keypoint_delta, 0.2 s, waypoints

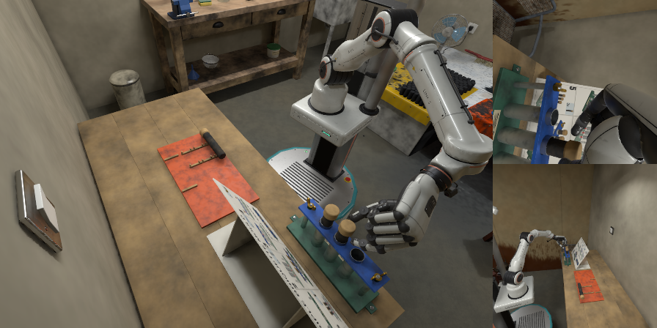R 296 593 330, -73 66 17, -21 1 -98, 25, tips 21 34 176, 22 99 178, 9 63 100, -14 58 89, -31 55 82. Base. Camera 782, 2 74 67, 100 -3 0

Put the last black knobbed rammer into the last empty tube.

R485458517518517503514516495t500500500i500500500m500500502r500500503l501500502 B500500500
